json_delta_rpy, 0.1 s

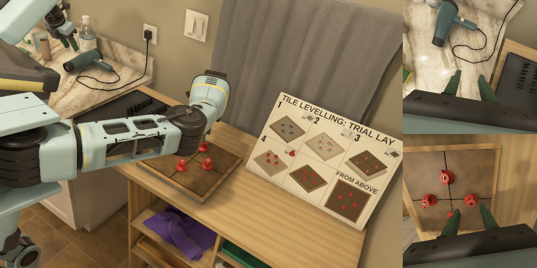R 646 -222 101, -1 0 -100, 94 33 -1, 44. L 540 446 217, 41 11 -90, 26 -97 0, 40. Base. Camera -92 -742 752, 66 48 -59, 66 -74 13

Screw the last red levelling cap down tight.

{"right": {"position": {"x": 0.2, "y": 0.8, "z": -1.9}, "rotation": {"roll": 0.0, "pitch": 0.0, "yaw": 0.9}}}
